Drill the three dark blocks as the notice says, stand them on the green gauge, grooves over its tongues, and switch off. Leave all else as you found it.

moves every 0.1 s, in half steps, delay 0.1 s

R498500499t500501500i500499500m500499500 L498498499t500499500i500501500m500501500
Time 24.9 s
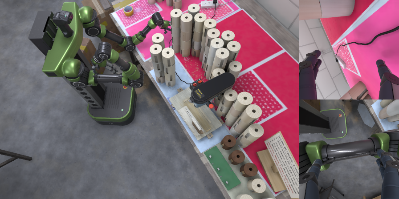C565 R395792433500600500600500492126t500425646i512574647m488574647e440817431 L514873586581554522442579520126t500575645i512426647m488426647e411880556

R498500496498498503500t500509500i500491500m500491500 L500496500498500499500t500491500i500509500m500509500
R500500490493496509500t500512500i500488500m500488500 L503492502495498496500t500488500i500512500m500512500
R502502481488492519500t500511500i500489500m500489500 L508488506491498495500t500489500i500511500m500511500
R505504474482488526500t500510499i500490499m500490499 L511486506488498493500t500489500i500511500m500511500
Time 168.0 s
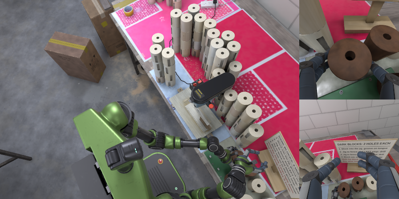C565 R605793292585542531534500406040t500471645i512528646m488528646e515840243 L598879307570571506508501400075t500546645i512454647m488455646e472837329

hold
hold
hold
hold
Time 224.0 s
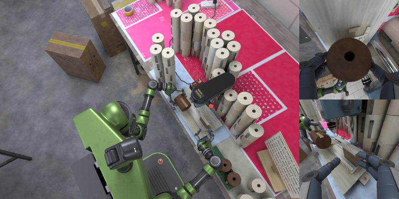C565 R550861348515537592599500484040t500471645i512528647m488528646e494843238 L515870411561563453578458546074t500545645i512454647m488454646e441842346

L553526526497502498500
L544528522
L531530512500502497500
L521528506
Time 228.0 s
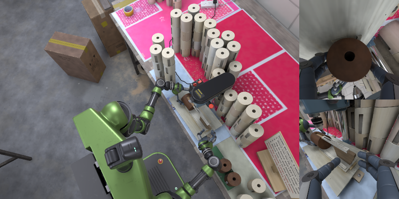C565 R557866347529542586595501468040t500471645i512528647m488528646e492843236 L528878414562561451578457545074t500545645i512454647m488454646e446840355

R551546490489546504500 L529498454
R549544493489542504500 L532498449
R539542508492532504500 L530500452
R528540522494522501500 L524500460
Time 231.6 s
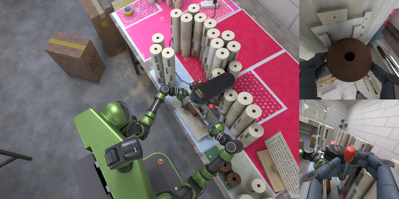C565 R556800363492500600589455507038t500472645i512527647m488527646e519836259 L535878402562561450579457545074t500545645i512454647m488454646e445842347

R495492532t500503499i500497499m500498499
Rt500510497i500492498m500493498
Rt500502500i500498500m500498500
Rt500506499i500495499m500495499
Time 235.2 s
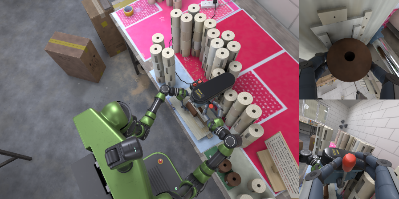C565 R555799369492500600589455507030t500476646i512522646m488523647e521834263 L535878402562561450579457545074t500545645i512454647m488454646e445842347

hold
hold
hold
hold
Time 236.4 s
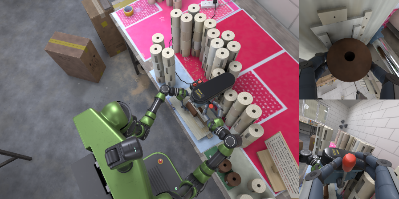C565 R555799369492500600589455507030t500476646i512522646m488523647e521834263 L535878402562561450579457545074t500545645i512454647m488454646e445842347

hold
hold
hold
hold
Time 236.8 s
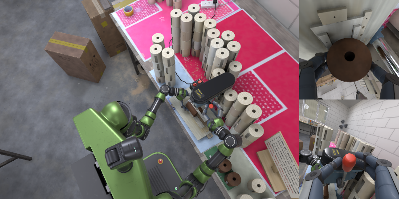C565 R555799369492500600589455507030t500476646i512522646m488523647e521834263 L535878402562561450579457545074t500545645i512454647m488454646e445842347

hold
hold
hold
hold
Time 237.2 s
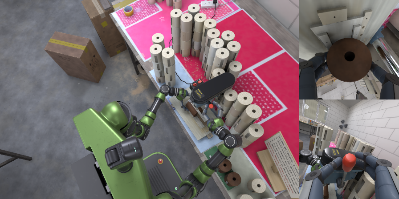C565 R555799369492500600589455507030t500476646i512522646m488523647e521834263 L535878402562561450579457545074t500545645i512454647m488454646e445842347

hold
hold
hold
Lt500468495m500528495
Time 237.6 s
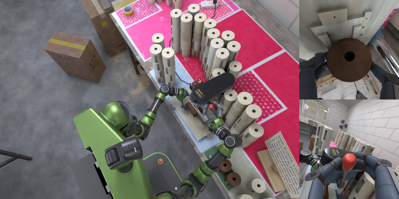C565 R555799369492500600589455507030t500476646i512522646m488523647e521834263 L535878402562561450579457545074t500545645i512454647m488454646e445842347

hold
hold
hold
hold
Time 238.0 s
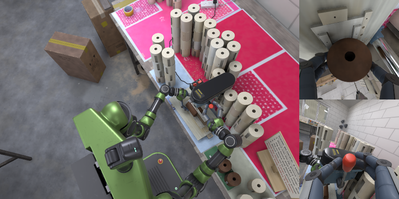C565 R555799369492500600589455507030t500476646i512522646m488523647e521834263 L535878402562561450579457545075t500546645i512454646m488455646e445842347

hold
hold
hold
hold
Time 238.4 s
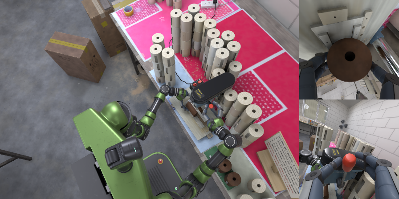C565 R555799369492500600589455507030t500476646i512522646m488523647e521834263 L535878402562561451578457545075t500546645i512454646m488455646e445842347

hold
hold
hold
hold
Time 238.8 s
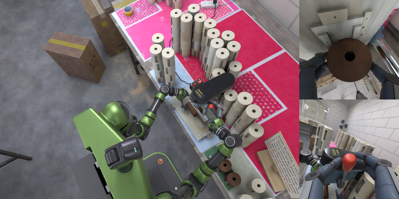C565 R555799369492500600589455507030t500476646i512522646m488523647e521834263 L535878402562561451578457545075t500546645i512454646m488455646e445842347

hold
hold
hold
hold
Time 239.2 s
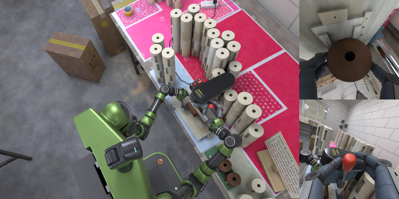C565 R555799369492500600589455507030t500476646i512522646m488523647e521834263 L535878402562561451578457545075t500546645i512454646m488455646e445842347

hold
hold
hold
hold
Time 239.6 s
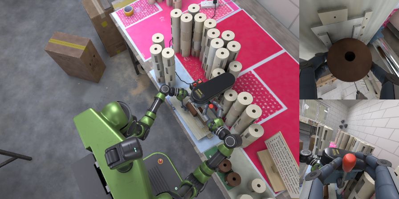C565 R555799369492500600589455507030t500476646i512522646m488523647e521834263 L535878402562561451578457545075t500546645i512454646m488455646e445842347

hold
R488504493502500491500
R474512485501500483500
R457524474502500471500
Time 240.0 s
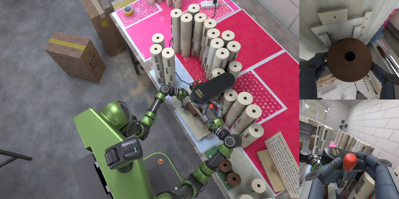C565 R554799368492500600588452507030t500476646i512522646m488523647e521834263 L535878402562561450578457545075t500546645i512454646m488455646e445842347

R446530468503500464500
R440542463505498458500
R440550463505498455500
R443558465504500452500
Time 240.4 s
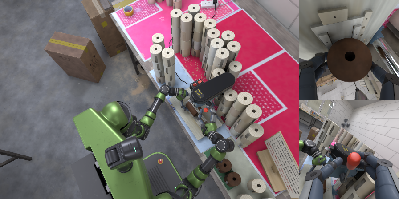C565 R546805363491500600575434506031t500476646i512525647m488523647e513838257 L535878402562561451578457545075t500546645i512454646m488455646e445842347

R448564469504500452500
R454568471504500452500i500497500
R460572473503500454500i500497499m500498499
R469572478502500456500
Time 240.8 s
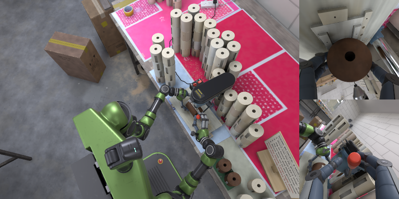C565 R537817358491499600553416504032t500476646i512524647m488525647e502842247 L535878402562561451578457545075t500546645i512454646m488455646e445842347

R475570483502500458500m500497499
R483564489503500464500
R488558493502500468500m500496499
R492554494502500471500
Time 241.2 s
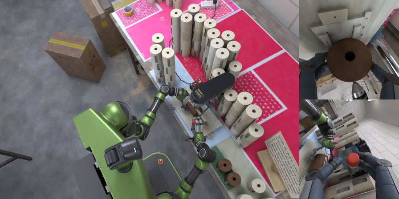C565 R533828356491500600531405502031t500476646i512522646m488525647e494843238 L535878402562561451578457545075t500546645i512454646m488455646e445842347

R494556495502500471500m500494499
R497558498501500473500m500491499
R500558500501500473500m500489499
R504558501501500473500i500496500m500487498
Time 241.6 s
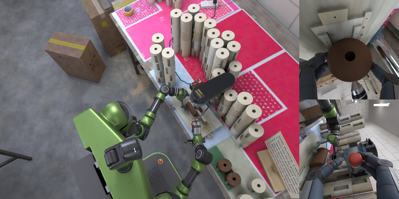C565 R532837356491499600514401501035t500476646i512525647m488530648e490843234 L535878402562561451578457545075t500546645i512454646m488455646e445842347

R507556501501500473500i500495500m500485497
R509552502501500476500i500495499m500484496
R508544503500502480500i500495499m500483496
R506530502500502487500m500482495
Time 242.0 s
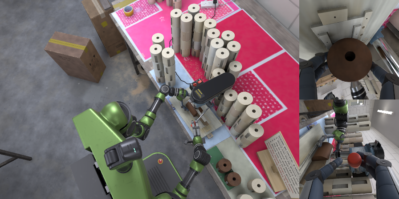C565 R533846356491499600498400499033t500476646i512523647m488529648e488843231 L535878402562561451578457545075t500546645i512454646m488455646e445842347

R503516500m500482495
Rm500480495
R500508497498500503500m500478494
R498496496497500510500m500477494
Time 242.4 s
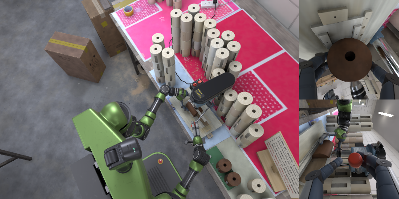C565 R534848357491499600493400498034t500476646i512523647m488530648e488843231 L535878402562561451578457545075t500546645i512454646m488455646e445842347

R495482493496500518500i500496498m500476493
R492462494496500528500m500475493
R491446493496500535500i500499499m500477492
R493430492496500540500i500502501
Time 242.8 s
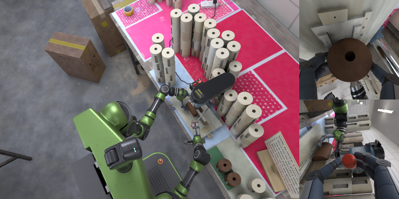C565 R533844356491500600503400500026t500476646i512520645m488518646e488843232 L535878402562561450579457545075t500546645i512454646m488455646e445842347

R497420495497500543500i500503501m500490495
R503418500497500546500t500501500i500503501m500494497
R509418502497500546500m500497499
R515418507497500546500m500499500
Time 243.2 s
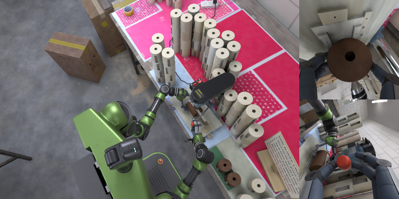C565 R533831356491500600528404502025t500475646i512522646m488511643e491843236 L535878402562561451579457545075t500546645i512454646m488455646e445842347

R523420510497500543500t500502499m500502501
R527424514497500543500m500504501
R532428518497500543500m500505501
R534436519496498540500t500499500m500505501
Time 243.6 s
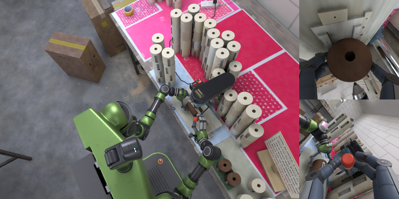C565 R537817358492500600552415504025t500477645i512523646m488516645e499843244 L535878402562561451579457545075t500546645i512454646m488455646e445842347

R534446519497498536500m500504501 L501500496
R529456515498500529500m500503501 L507500488
R521468512500500523500 L516500477
R512480504500500513500m500501500 L520500468
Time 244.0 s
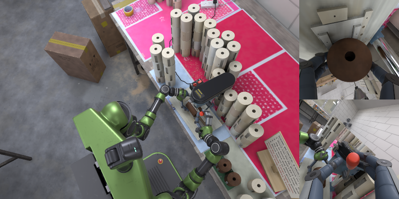C565 R542808362491500600569428506030t500476645i512523647m488522646e508840253 L535878402562561451579457545075t500546645i512454646m488455646e445842346

L523500465
L523500467
L519500472
Rm500499500 L510500480
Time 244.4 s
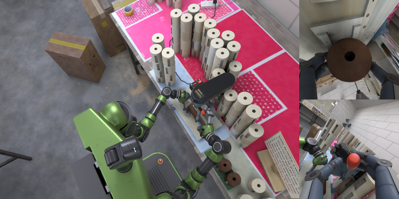C565 R543806362491500600572431506031t500476645i512524647m488524646e510839255 L538878397562561451579457545075t500545645i512454646m488454646e444842344

L503500487
Ri500499500
hold
hold
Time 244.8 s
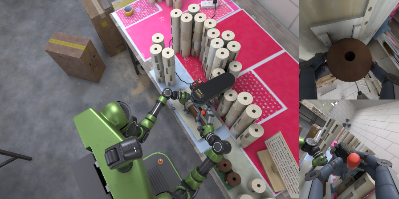C565 R544807362491500600572431506031t500476645i512524647m488524647e510839255 L539878395562561451578457545075t500546645i512454646m488454646e444842342

hold
Ri500498499m500498500
hold
R498500496
